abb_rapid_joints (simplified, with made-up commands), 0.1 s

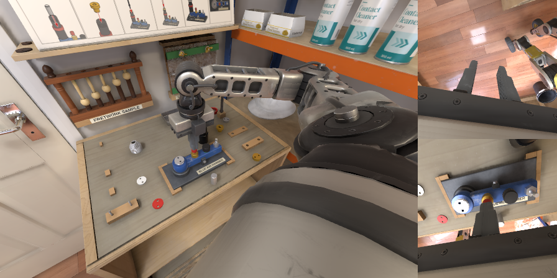R joints 54 70 -55 123 -100 95 64, 357 -295 115, 1 1 -100, -28 -96 -1, 0. L joints 122 80 -103 129 106 -101 4, 309 311 238, 1 0 -100, -71 -70 0, 35. Torso joints 480. Base. Head -49 44. Camera 92 -60 477, 47 -54 -69, -75 -66 0
T_ROB_R: MoveAbsJ [53.7,70.5,-55.3,122.6,-99.7,95.4,64.3], v10, fine, tool0;
T_ROB_R: g_MoveTo 0.0;
T_ROB_L: MoveAbsJ [122.0,80.0,-103.2,128.8,105.8,-100.6,4.3], v10, fine, tool0;
T_ROB_L: g_MoveTo 35.0;
Set_torso [480.1];
Set_base [0.0,0.0,0.0];
Set_head [-48.9,44.0];

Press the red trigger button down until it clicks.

T_ROB_R: MoveAbsJ [53.8,70.0,-55.5,122.2,-99.6,96.0,64.4], v40, fine, tool0;
T_ROB_L: MoveAbsJ [122.2,79.8,-103.1,128.6,106.0,-100.8,4.4], v10, fine, tool0;
Set_torso [479.2];
